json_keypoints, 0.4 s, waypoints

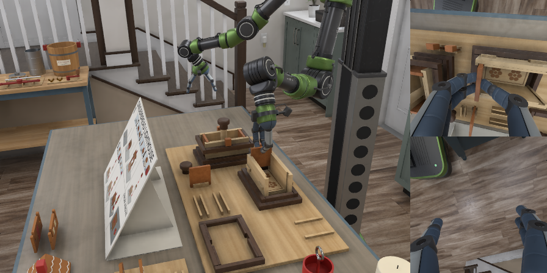R 569 -399 -15, 0 0 -100, 100 0 0, 126, tips 0 -75 146, 12 74 147, -12 74 147. L 387 559 124, 3 -13 -99, -22 97 -14, 2, tips 0 10 144, 12 -9 145, -12 -9 145. Base. Camera 565 1639 699, 0 -90 -44, -100 2 -4
{"right": {"points": [568.9, -398.4, 104.9, 495.6, -398.6, -14.9, 641.7, -398.6, -15.2], "thumb": [0.0, -74.8, 145.6], "index": [11.5, 73.6, 146.7], "middle": [-11.5, 73.6, 146.7]}, "left": {"points": [383.0, 574.8, 242.5, 384.2, 569.2, 122.2, 389.0, 548.4, 125.1], "thumb": [0.0, 9.6, 143.8], "index": [11.5, -9.0, 145.5], "middle": [-11.5, -9.1, 145.3]}, "base": [0.0, 0.0, 0.000]}

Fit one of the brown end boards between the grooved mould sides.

{"right": {"points": [569.1, -398.2, 105.0, 495.7, -398.3, -14.8, 641.8, -398.3, -15.2]}, "left": {"points": [382.8, 574.9, 228.9, 384.1, 568.6, 108.7, 388.5, 549.3, 111.4], "thumb": [0.0, -14.7, 130.6], "index": [11.5, 13.8, 132.7], "middle": [-11.5, 12.5, 133.6]}, "base": [0.1, -0.2, 0.000]}
